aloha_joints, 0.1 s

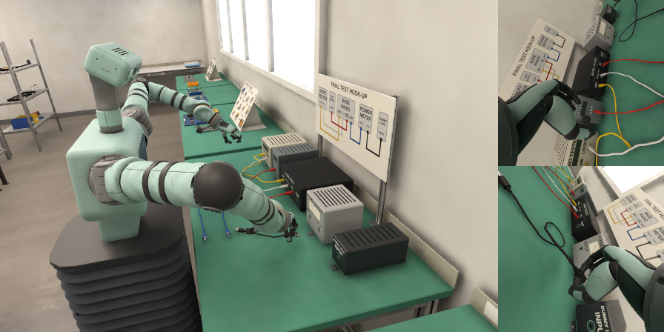R joints 94 68 -120 111 -7 -16 95, 503 -191 934, 33 1 -94, 54 82 20, 3, tips 16 27 90, 15 49 91, 6 37 53. L joints 106 112 -119 125 -103 21 169, 434 371 1052, 31 10 -95, -75 63 -18, 15, tips 14 -20 91, 14 -59 92, 5 -37 62. Torso joints 295. Base. Camera 227 -964 1553, 18 89 -42, 97 -22 -7
[1.856, 1.949, -2.084, 2.179, -1.800, 0.373, 2.945, 0.19, 0.014, -0.020, 0.091, 0.014, -0.059, 0.092, 0.005, -0.037, 0.062, 1.639, 1.191, -2.094, 1.942, -0.120, -0.285, 1.659, 0.04, 0.016, 0.027, 0.090, 0.015, 0.049, 0.091, 0.006, 0.037, 0.053, 0.295, 0.000, 0.000, 0.000]

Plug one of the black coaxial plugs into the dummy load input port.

[1.857, 1.949, -2.083, 2.179, -1.800, 0.373, 2.946, 0.19, 0.014, -0.020, 0.091, 0.014, -0.060, 0.091, 0.005, -0.037, 0.061, 1.680, 1.184, -2.153, 1.869, -0.204, -0.088, 1.549, 0.00, 0.017, 0.036, 0.086, 0.017, 0.039, 0.086, 0.005, 0.037, 0.053, 0.295, 0.000, 0.000, 0.000]
